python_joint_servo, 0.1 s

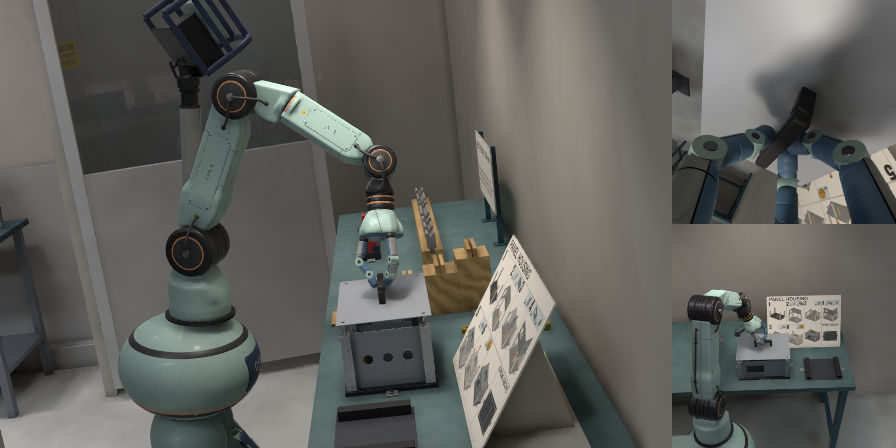R joints 13 12 108 -28 55 5, 400 -202 1052, -8 -41 -91, 100 -4 -8, 8, tips 0 -17 147, 6 7 143, -6 7 143. Torso joints 276. Base. Camera 454 -1988 1636, -7 97 -24, 99 4 -13
arm.servo_j([0.233, 0.205, 1.889, -0.493, 0.961, 0.086])
arm.gripper.move(0.008)
arm.move_thumb(0.000, -0.017, 0.147)
arm.move_index(0.006, 0.007, 0.143)
arm.move_middle(-0.006, 0.007, 0.143)
torso.move(0.276)
base.move(0.000, 0.000, 0.000)

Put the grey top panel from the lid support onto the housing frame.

arm.servo_j([0.231, 0.212, 1.897, -0.500, 0.950, 0.096])
arm.gripper.move(0.000)
arm.move_thumb(0.000, -0.001, 0.138)
arm.move_index(-0.004, -0.003, 0.136)
arm.move_middle(0.003, -0.002, 0.136)
